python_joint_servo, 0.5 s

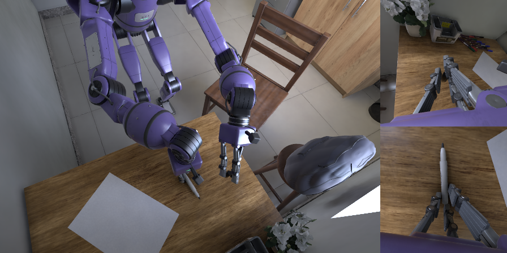R joints 103 39 -37 56 -122 103 38, 775 -130 22, 0 0 -100, -14 -99 0, 14. L joints 89 28 -15 77 -144 69 39, 873 -2 103, 67 -40 -63, -8 -88 47, 13. Torso joints 258. Camera 968 -247 776, -41 26 -88, 45 89 6
right.servo_j([1.799, 0.675, -0.643, 0.977, -2.130, 1.805, 0.656])
right.gripper.move(0.014)
left.servo_j([1.559, 0.493, -0.259, 1.335, -2.510, 1.200, 0.685])
left.gripper.move(0.013)
torso.move(0.258)

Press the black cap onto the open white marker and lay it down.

right.servo_j([1.812, 0.684, -0.640, 0.991, -2.122, 1.823, 0.660])
right.gripper.move(0.009)
left.servo_j([1.569, 0.489, -0.252, 1.330, -2.503, 1.214, 0.702])
left.gripper.move(0.010)
